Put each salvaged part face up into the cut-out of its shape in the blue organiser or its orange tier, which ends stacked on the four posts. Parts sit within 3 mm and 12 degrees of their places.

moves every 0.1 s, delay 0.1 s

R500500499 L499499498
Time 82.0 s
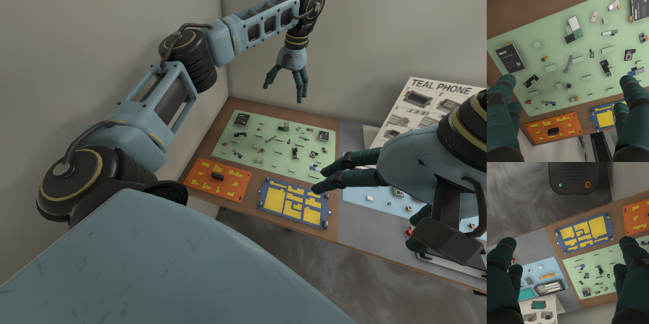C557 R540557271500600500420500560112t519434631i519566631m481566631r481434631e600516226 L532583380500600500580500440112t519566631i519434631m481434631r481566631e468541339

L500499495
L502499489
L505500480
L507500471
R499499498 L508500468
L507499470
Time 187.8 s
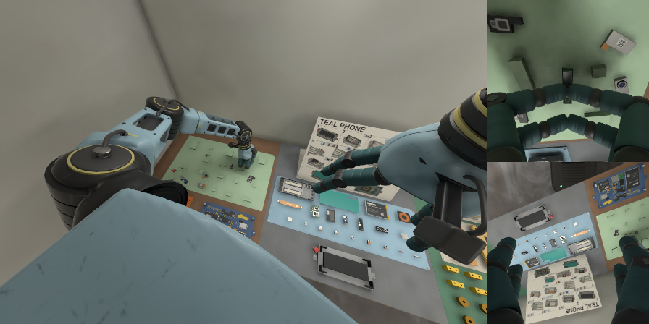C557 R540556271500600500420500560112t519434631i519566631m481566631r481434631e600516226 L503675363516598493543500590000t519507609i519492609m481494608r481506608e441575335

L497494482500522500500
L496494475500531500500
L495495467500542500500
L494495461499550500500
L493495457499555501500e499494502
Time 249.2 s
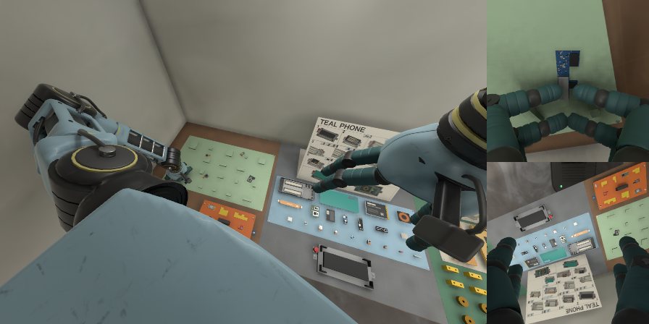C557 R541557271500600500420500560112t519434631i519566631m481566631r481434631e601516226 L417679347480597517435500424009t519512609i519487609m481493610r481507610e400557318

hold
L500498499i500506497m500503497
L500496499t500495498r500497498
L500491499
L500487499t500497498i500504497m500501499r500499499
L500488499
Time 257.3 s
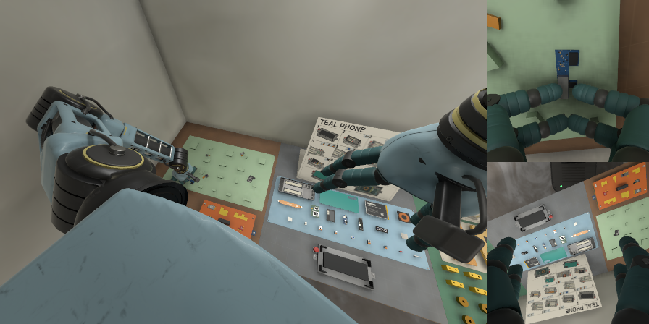C557 R541557271500600500420500560112t519434631i519566631m481566631r481434631e601516226 L423679345479597514445500416008t519512609i519487609m481494608r481506608e402559320

L500487499i500505497m500501499r500499499
L500488499t500497499
L501492498
hold
hold
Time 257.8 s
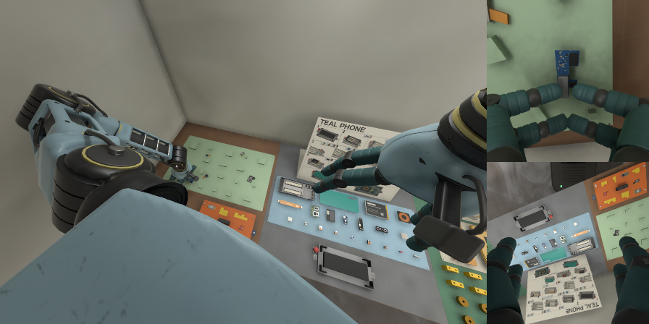C557 R541557271500600500420500560112t519434631i519566631m481566631r481434631e601516226 L423675345479597514445500416008t519512610i519487610m481493608r481507607e400557318

hold
L504497497500495500500
L509494493500489500500
L518493488500478500500
L526493483500468501500
L535494478500457501500
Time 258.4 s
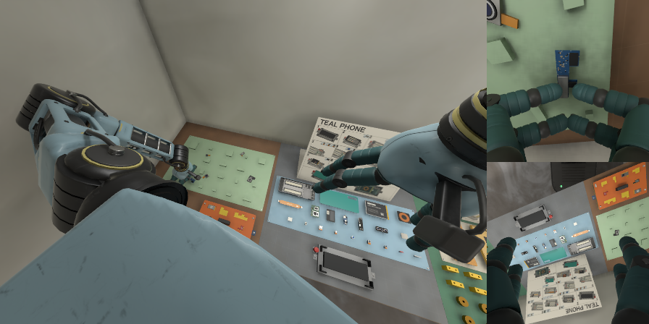C557 R541557271500600500420500560112t519434631i519566631m481566631r481434631e601516226 L426674344477597512453500412008t519512610i519487610m481493608r481507608e400557319

L541494474500449501500t500497498m500502499r500498499e517512515
L545494471500444501500t500497497i500505497m500503498r500497498
L547493469500441500500t500497498i500504498m500504498r500496498
L546493469500441500500t500496501i500503502m500502501r500498501
L534495477500456500500m500502502r500498502
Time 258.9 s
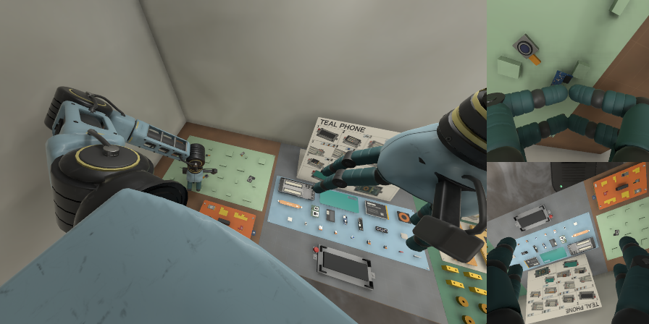C557 R541557271500600500420500560112t519434631i519566631m481566631r481434631e601516226 L440672334474596496516500401000t519508607i519493606m481494607r481506607e406561323

Lt500497502i500503502
Lt500499499i500502499m500503498r500497498
L502499497t500497498i500505497m500506496r500494496
L501499498500499500500t500498498i500503498m500505497r500496497
Lm500504498r500496498
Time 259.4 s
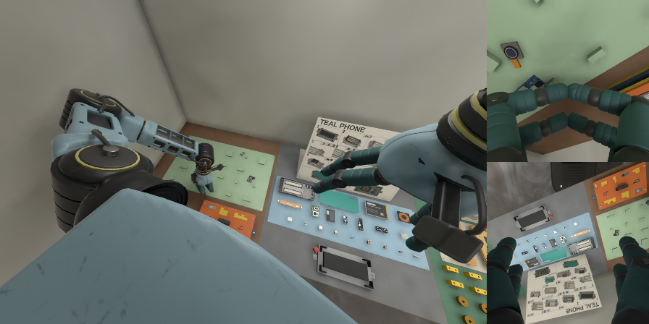C557 R540557271500600500420500560112t519434631i519566631m481566631r481434631e600516226 L449671328477596487552500415000t519506609i519494609m481494610r481506610e408563325

Lt500499499
Lm500503498r500497498
L500499499500498500500i500502499
L499498500500493500500t500502499i500499499m500499498r500501498
L498496502501484499500t500506500i500494500m500494499r500506499
L497494503501473499500t500508500i500492500m500491499r500509499
